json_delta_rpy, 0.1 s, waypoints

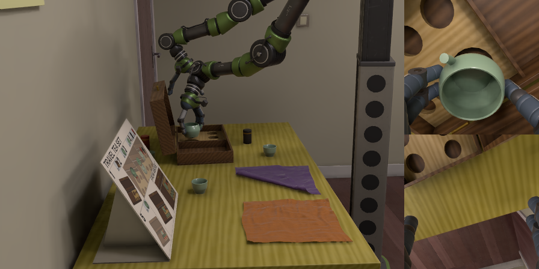R 663 -164 187, 0 0 -100, 100 0 0, 126, tips 0 -75 146, 12 74 147, -12 74 147. L 587 39 75, 0 0 -100, 46 89 0, 66, tips 0 43 145, 12 -40 147, -12 -40 147. Base. Camera 38 1962 619, 24 -93 -27, -97 -24 -3

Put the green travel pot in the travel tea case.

{"right": {"position": {"x": -0.1, "y": 0.1, "z": 0.1}, "rotation": {"roll": 0.0, "pitch": -0.1, "yaw": 0.0}}, "left": {"position": {"x": 4.1, "y": 2.2, "z": -29.1}, "rotation": {"roll": -0.1, "pitch": -0.2, "yaw": 0.5}, "grip": 0.41, "thumb": {"thumb_x": 0.0, "thumb_y": -13.4, "thumb_z": -1.6}, "index": {"index_x": 0.0, "index_y": 11.1, "index_z": -1.0}, "middle": {"middle_x": 0.0, "middle_y": 11.7, "middle_z": -1.0}}}
